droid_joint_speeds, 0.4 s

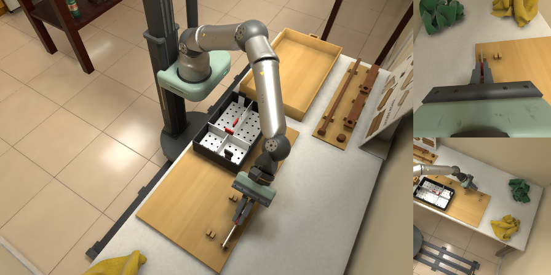R joints 14 52 -40 68 -24 36 -106, 574 -544 76, 1 -81 -58, -100 0 -1, 5. Torso joints 420. Base. Camera 642 -803 851, -31 47 -83, 83 55 0

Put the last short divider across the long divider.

[0.02, -0.05, 0.02, -0.04, 0.00, 0.06, -0.05, 1.00, 0.000, 0.000, 0.000, 0.000]
